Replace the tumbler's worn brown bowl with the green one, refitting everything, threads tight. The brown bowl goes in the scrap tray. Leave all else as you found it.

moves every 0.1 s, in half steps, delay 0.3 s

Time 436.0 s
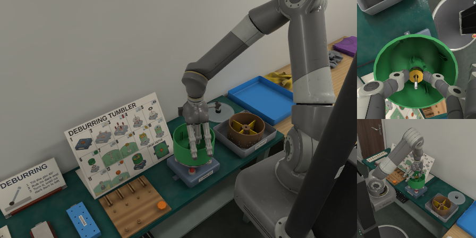C540 R512706470500600500514500401023t500475675i530613667m500521677r470616664e579567450

R499498498502600499500i500494503r500492505
R500500500502600499500r500492505
R500500500500600500500t500517494i500496502m500475490r500492504e481492483
R500498500500598500500i500494503r500495502
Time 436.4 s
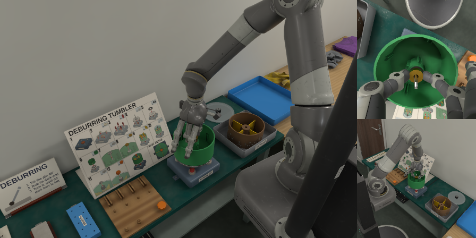C540 R512706470500600500441500420023t500475675i530607671m500521677r470606670e574564445

R500498500500598500500i500494503m500476490r500497501
R500500500500600500500t500516494r500496501
R500500500500600500500i500496501m500477490
R500498500500600500500i500497501m500477491r500498501
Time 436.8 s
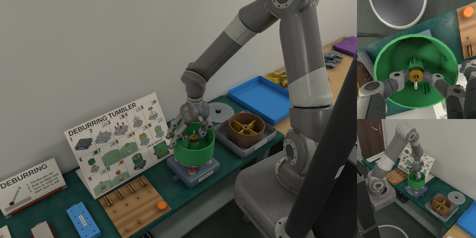C540 R512706470500600500401500484023t500475675i530600674m500521677r470598675e569562441

R500500500500600500500
R500500500500598500500
R500498500500598500500
R500500500500600500500
